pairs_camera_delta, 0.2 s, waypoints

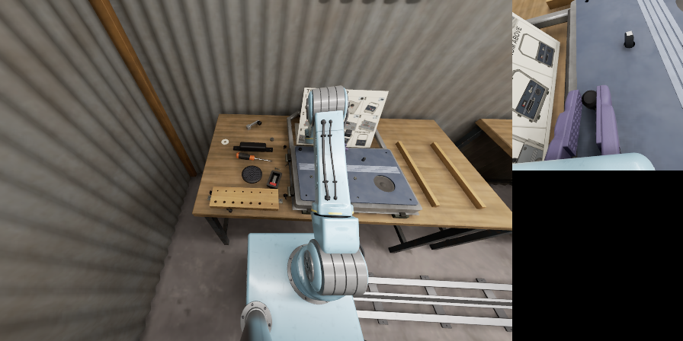R 444 -112 852, 91 27 32, -4 82 -58, 16. Base. Head 0 55. Camera 741, 0 -57 -82

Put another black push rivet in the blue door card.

position x=+0 y=+6 z=+8 grip=-16 | base forward=+0 left=+0 turn_left=+0.0
